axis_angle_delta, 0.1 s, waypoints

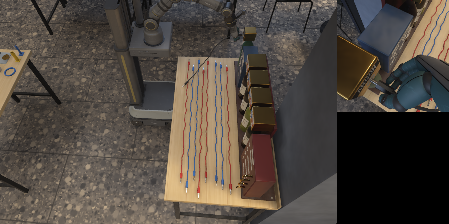R 617 -62 305, 42 53 -74, 3 -82 -57, 19, tips 13 24 104, 17 55 105, 4 55 105. Base. Camera 348 -1373 1476, -9 52 -85, 99 9 -5

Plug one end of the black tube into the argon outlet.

position: -1.1 0.1 -0.1; rotation: 0.01 -0.79 -0.61 21.0; gripper: 2.1; thumb: 0.0 -0.1 0.1; index: 0.0 0.1 0.1; middle: 0.0 0.1 0.0
base: 0.0 0.0 0.0
